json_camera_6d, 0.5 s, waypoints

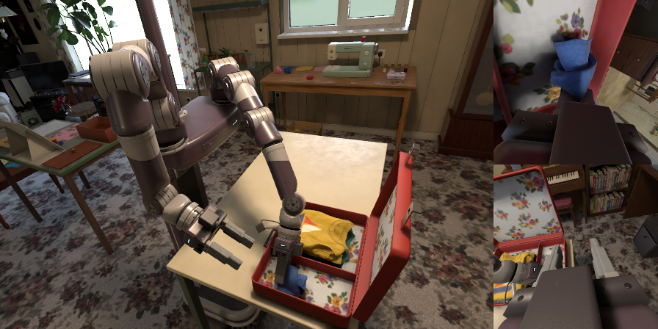R -10 192 597, 85 51 -16, -45 52 -73, 50. L 101 334 806, -17 98 1, -42 -6 -90, 13. Base. Camera 770, -11 -83 -54
{"right": {"position": [-0.010, 0.192, 0.597], "rotation": [0.285, -0.689, -0.667, -0.449, 0.519, -0.728], "gripper": 0.050}, "left": {"position": [0.101, 0.334, 0.806], "rotation": [0.890, 0.161, -0.426, -0.422, -0.061, -0.905], "gripper": 0.013}, "base": [0.000, 0.000, 0.000]}

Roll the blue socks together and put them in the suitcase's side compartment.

{"right": {"position": [-0.010, 0.192, 0.597], "rotation": [0.289, -0.693, -0.660, -0.446, 0.513, -0.734], "gripper": 0.050}, "left": {"position": [0.105, 0.340, 0.811], "rotation": [0.890, 0.162, -0.426, -0.421, -0.062, -0.905], "gripper": 0.011}, "base": [0.000, 0.000, 0.000]}
